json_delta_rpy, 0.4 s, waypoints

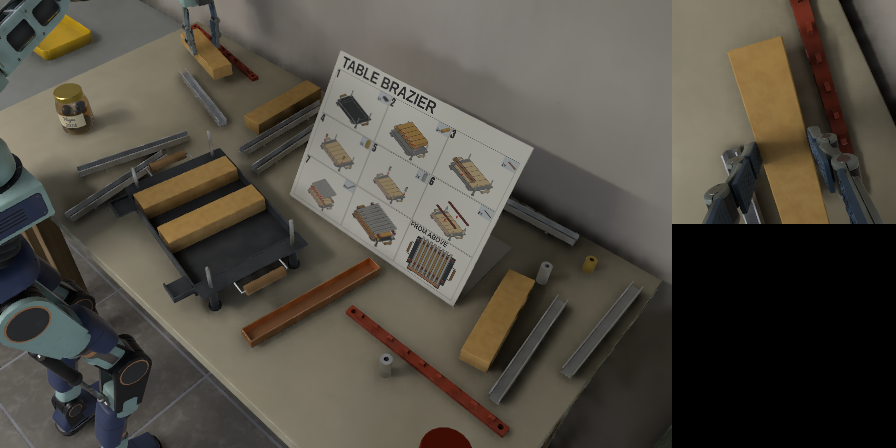R 702 192 73, 0 0 -100, 97 -25 0, 53. Base. Camera -166 -1090 963, 51 47 -72, 68 -73 1

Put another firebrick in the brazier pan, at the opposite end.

{"arm": {"position": {"x": 14.9, "y": -138.7, "z": 42.8}, "rotation": {"roll": 0.3, "pitch": -0.3, "yaw": -13.7}, "grip": 0.30}}
